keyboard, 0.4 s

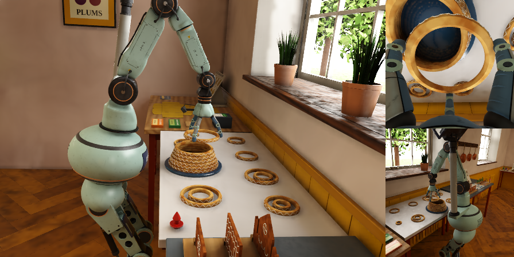R 65 424 1379, 0 100 1, 42 0 91, 142, tips 0 -88 143, 76 43 144, -74 42 145. Base. Camera 1359, 1 28 96, 100 -5 0

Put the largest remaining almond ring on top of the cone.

> a28 f26 s43 thumb 1 2 1 index 1 -1 0 middle -1 0 0
